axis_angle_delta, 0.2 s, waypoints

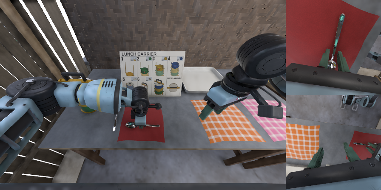R 389 -244 1013, 1 0 -100, -34 94 0, 61. L 446 10 824, 0 -1 -100, -100 0 0, 24. Base. Head 0 46. Camera 197 0 1305, 70 0 -72, 0 -100 0

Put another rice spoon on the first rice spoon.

right position: 0.0 0.0 0.0
left position: 0.0 0.0 2.6; gripper: 2.8
base: 0.0 0.0 0.0
